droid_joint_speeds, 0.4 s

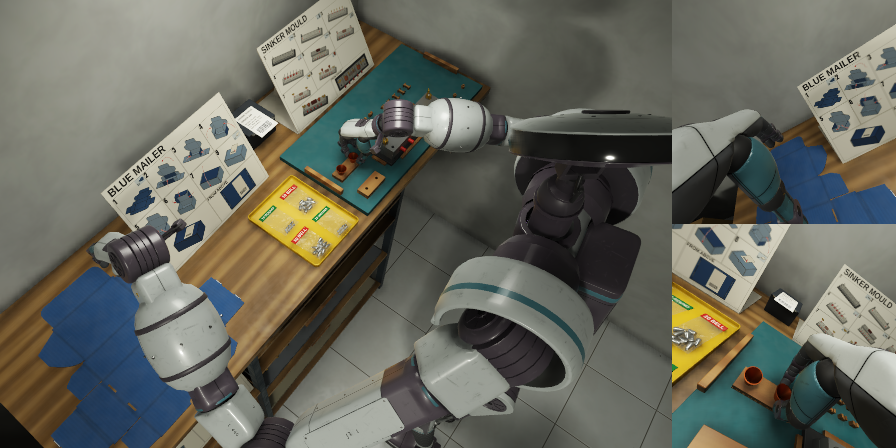R joints 14 50 -19 121 25 -74 43, 564 -328 54, 1 0 -100, 99 -11 1, 10, tips 21 35 153, 24 78 155, 9 55 86. L joints 46 43 -17 102 41 -89 21, 728 371 264, 0 0 -100, -100 0 0, 119, tips 21 13 152, 30 -130 154, 6 -130 154. Torso joints 568. Base. Camera 91 633 1342, 26 -47 -84, -86 -52 3

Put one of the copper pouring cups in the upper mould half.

[0.03, 0.02, 0.02, 0.04, 0.04, -0.06, 0.00, 1.00, 0.000, 0.000, 0.000, 0.000, 0.000, 0.000, 0.000, 0.000, -0.013, 0.00, 0.00, 0.00, 0.00, 0.00, 0.00, 0.00, 0.00, 0.000, 0.000, 0.000, 0.000, 0.000, 0.000, 0.000, 0.000, 0.000, 0.000, 0.000, 0.000, 0.000]
